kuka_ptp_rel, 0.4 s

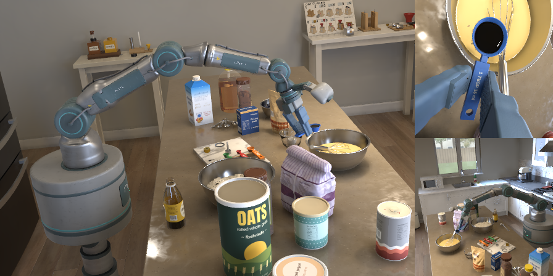R joints 3 57 50 -5 51 137, 857 -65 161, 36 -8 -93, 61 -73 30, 18. Torso joints 272. Base. Camera 506 -1684 853, 0 92 -39, 99 -4 -10

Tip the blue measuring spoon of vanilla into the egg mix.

PTP_REL {A1 -0.13, A2 1.48, A3 -3.20, A4 -0.70, A5 1.67, A6 1.63}
GRIP(14.6)
